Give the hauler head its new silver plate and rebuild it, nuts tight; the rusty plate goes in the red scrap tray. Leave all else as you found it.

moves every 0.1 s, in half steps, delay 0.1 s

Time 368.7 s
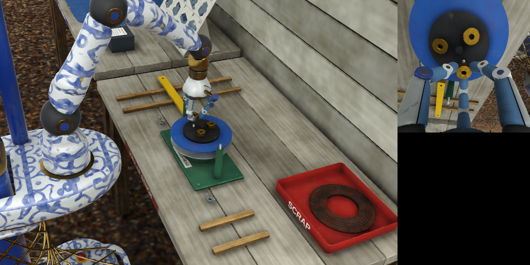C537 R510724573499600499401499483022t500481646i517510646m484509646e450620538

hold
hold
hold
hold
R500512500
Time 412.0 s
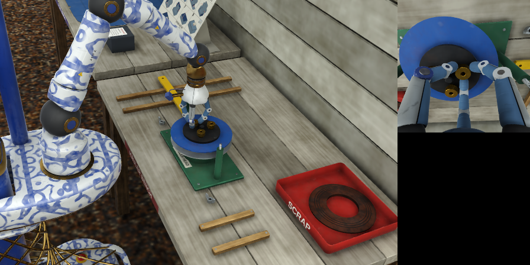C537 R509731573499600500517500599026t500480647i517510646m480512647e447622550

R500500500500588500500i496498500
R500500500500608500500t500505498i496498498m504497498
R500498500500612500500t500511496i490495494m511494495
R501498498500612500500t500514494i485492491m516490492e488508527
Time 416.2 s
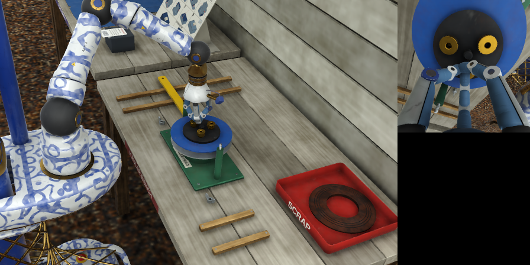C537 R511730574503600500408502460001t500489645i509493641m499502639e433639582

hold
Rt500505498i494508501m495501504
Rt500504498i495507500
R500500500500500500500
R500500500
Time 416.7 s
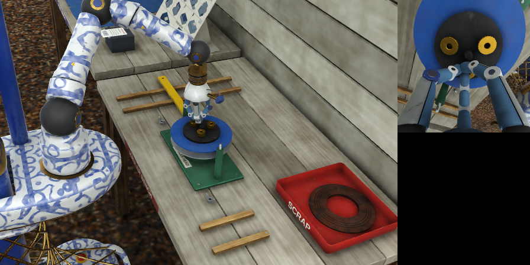C537 R512729574503600500408503461001t500490646i510496643m497504641e434639582

Ri494506500m497500502
Rt500504498i493505499m498499501
Rt500505497i492505498m499498500
R493506501501498503500t500503498i496502499m498499501
R482510501499494506500t500494500i504507502m492503503
R479512502499492506500t500486501i512512504m485507505
R484512502500494504500t500485501i515516505m482510506
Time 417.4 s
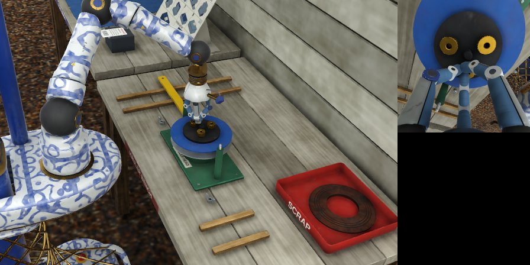C537 R511729574502600500408502460003t500489646i511494642m496502641e434639582

R489506500500470504500t500489501i514520506m479512508
R493496497498426504500t500495500i509516503m478514508
R496494494499392502500t500499500i501510501m477516509
R496498489500382500500t500501500i497503500m479515508
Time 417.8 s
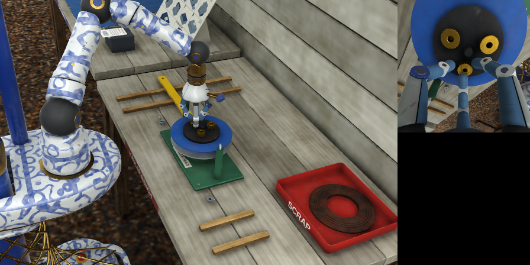C537 R509729574500600500422500438029t500474647i526512647m488505642e434636579

R500498491500380500500i496499499m497503501
R499498497500382500500m506496499e512474464
R500500500498382499500t500501500i498497500m508494498
R500500500498382499500
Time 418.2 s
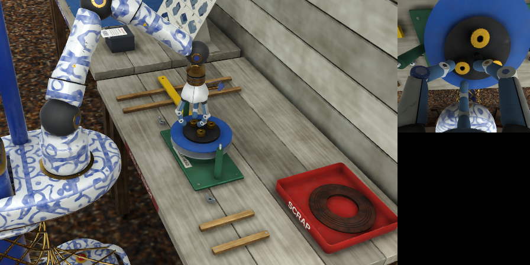C537 R509728572500600500497500400040t500475647i523514646m473516648e436629569

R501498498500382500500m503498499
R500498500499384502500
R500504500500382500500
R500512500500382500500
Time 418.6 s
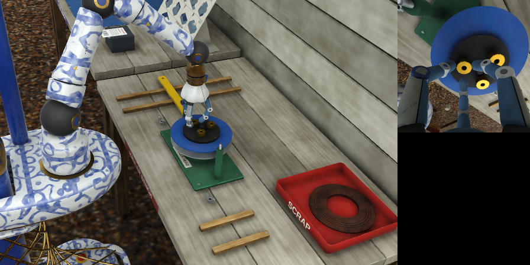C537 R509728572500600500574500432034t500475647i522512647m478512647e439625562

R501512498500408500500
R500506500500454500500
R500502500500488500500
hold
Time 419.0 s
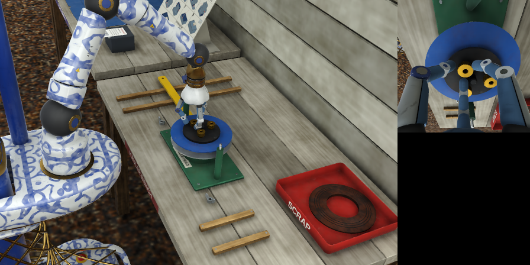C537 R509730572500600500599500489034t500475647i522513647m478512647e442623557

hold
hold
R498500499500502500500t500505500m505497500e496504509
Re496504509
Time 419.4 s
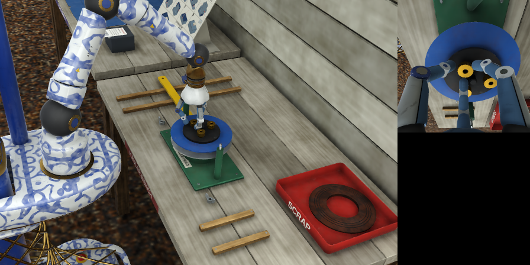C537 R509730572500600500599500490033t500476647i522513647m479512647e442624557

R500500500500504500500t500505500m505497500
R500500500500504500500t500505500m505497500
R500500500500504500500t500505500m505497500
R500498500500510500500t500500499m503499500
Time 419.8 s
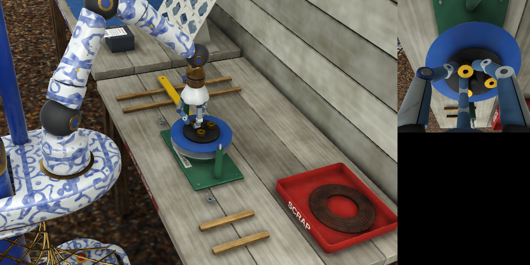C537 R509731572500600500599500487025t500482647i522513647m484509647e442624558

R500500500500542500500t500505497i493496497m507496496
R500500500500578500500t500510495i487493494m512493493
R499500502500598500500i486493494m512492493
R502498501500600500500t500511495i485494494
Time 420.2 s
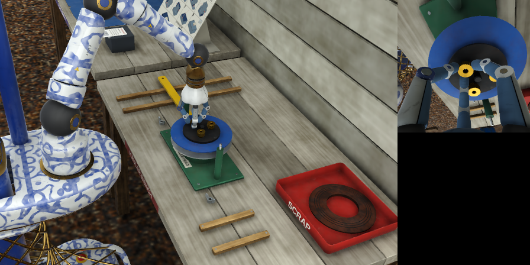C537 R509731572500600500582500443022t500482646i523509646m488510646e440625562

R503498499500600500500t500512495i482497493m511489493
R503498499501602498500t500513494i480497492m511486491
R505500498501602498500i479499492m510486492e486520536
R503500497501598498500i479501493m509485492
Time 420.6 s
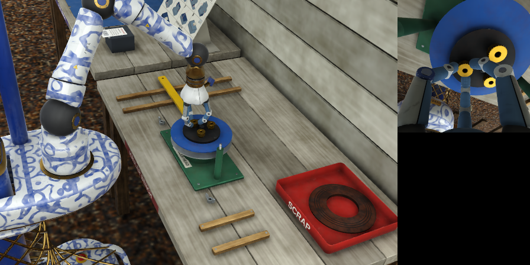C537 R508731573500600500532500405022t500481647i522507646m489511646e439627566

R503500497500574500500i481500493m507484493
R502500496500550500500
R501500498500492500500t500515493i481503494m508483492
Ri482506495m508481491
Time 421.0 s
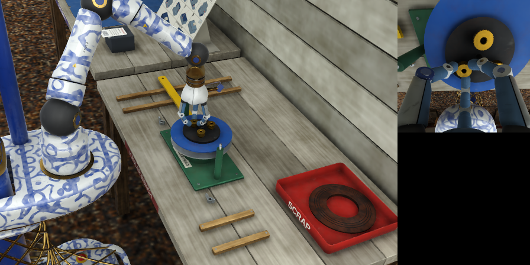C537 R509730573500600500487500401022t500480647i520505645m488511646e436631571

hold
Ri485503495m510481491
hold
hold
R500500500500500500500
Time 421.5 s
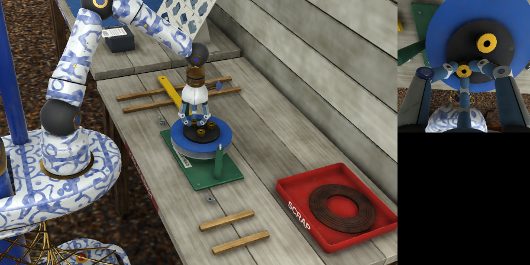C537 R509730573500600500498500400022t500480647i519508645m486510646e437630570

hold
Rt500516492i485503495m511481490
hold
Rt500514494i487502496m510484492
R499500497499500502500t500506498i495501498m505494497
R497500497t500499500i501500500m500500501
R497500497501498503500t500499500m499500500
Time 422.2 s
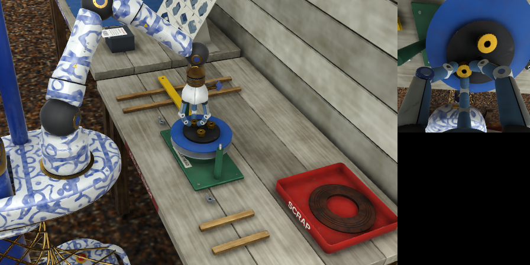C537 R509730573500600499499499400023t500480647i519508645m486511647e437630570

R496498498501496503500t500499500i501502500m498500500
R497466507499486502500t500498499i501503500m498501499
R496424520500472500500t500496499i503504500m495503500
R488424552502452501500t500490500i508507501m489506500
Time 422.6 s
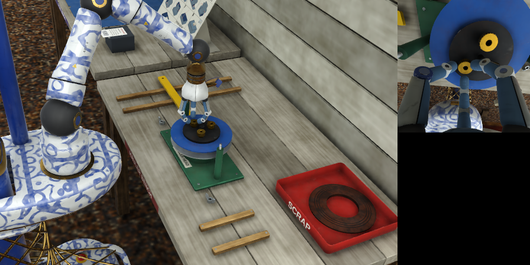C537 R508723575499600500510500400029t500477647i522510646m483512646e435627567

R480454590500434500500t500486500i513509501m485507500
R476482614500424500500t500486500i513509501m485507500
R473494619500424500500i508506500
R473498619502424501500i502502500
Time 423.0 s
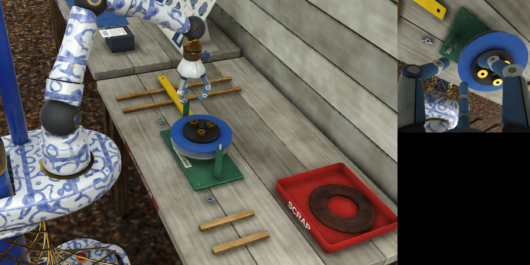C537 R504717593499600499552500414060t500462647i534519647m468519647e432626567

R473500619502424501500e503528537
R471502619502424501500
R471502619502424501500
R473500619502424501500
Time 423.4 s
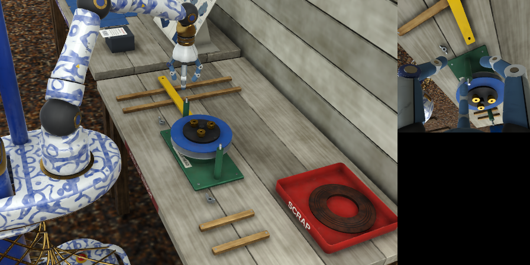C537 R498717621499600499592500461064t500460647i535520647m465520647e434634576

R473500619502424501500
R474510618502424501500
R476522614502426501500
R482552586502438501500
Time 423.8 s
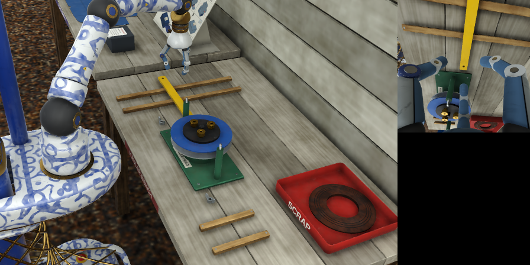C537 R492718643499600498600501510064t500460647i535520647m465520647e438643583

R491582551502454501500
R497584523504470500500
R499570506503484499500
R498540499502492501500e494512508
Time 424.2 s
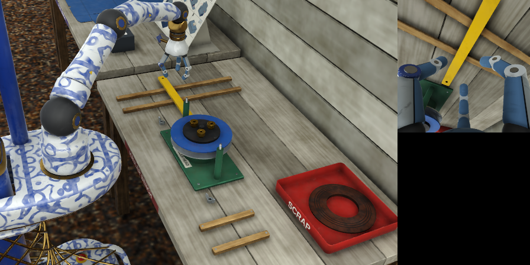C537 R490733653499600499592501540064t500460647i535520647m465520647e442655590

R501516498e496506505
hold
hold
R500500500
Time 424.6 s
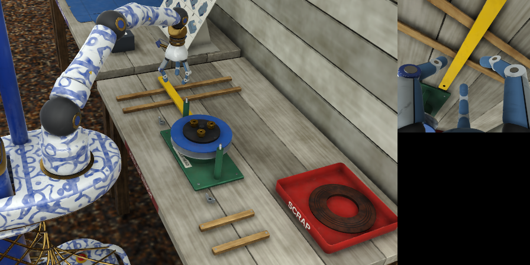C537 R490737653499600499591501542064t500460647i535520647m465520647e441657591

hold
R502514501
R504552500
R506578501
R506578501
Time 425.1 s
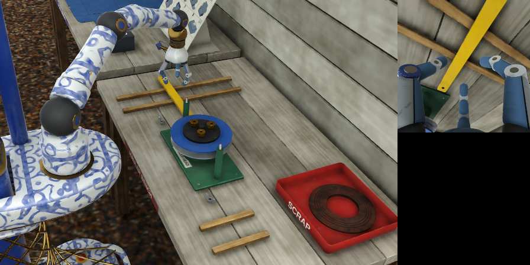C537 R491741653499600499591501541064t500460647i535520647m465520647e442659592

R504562500501500498500
R503544499
R500528500
R500514500
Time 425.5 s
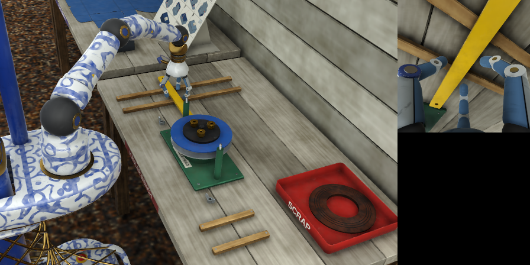C537 R492755653499600499591501541064t500460647i535520647m465520647e443665595

hold
hold
hold
Rt500505500i496498500m504498500
Rm504497500
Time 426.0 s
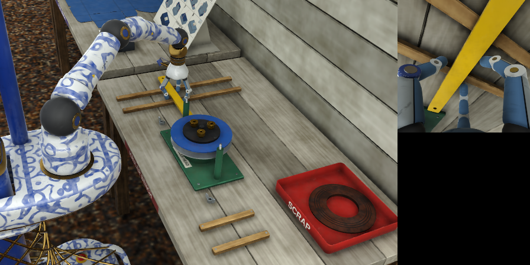C537 R492757653499600500591501541064t500460647i535520647m465520647e443666595

Rt500505500i496498500m504497500
Rt500505500i496497500m505497500
Rt500505500i496497500m505498500
Rt500505500i496497500m505498500
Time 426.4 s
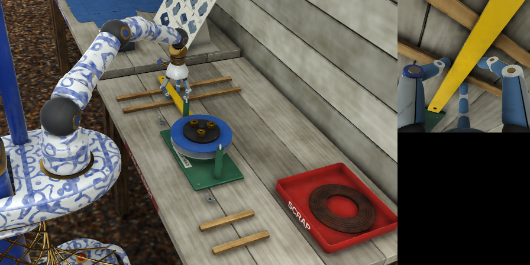C537 R492757653499600500591501541053t500466647i530517647m469517647e443666595

Rt500505500i495498500m505497500
Rt500501500i495498500m501500500
Rt500505498i495497498m507496497
Rt500511496i489492495m515492494
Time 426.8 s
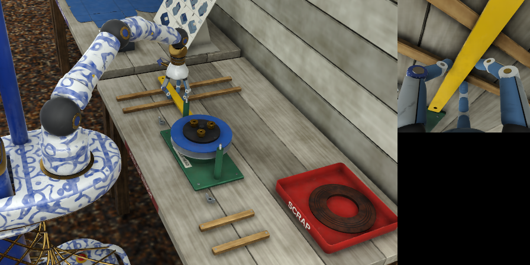C537 R492757653500600500591501541046t500470647i525515647m471516647e443665595

Rt500516494i484489492m522488491
Ri487489493m522488491
Rt500516494i491489495m522487490
Ri496489497
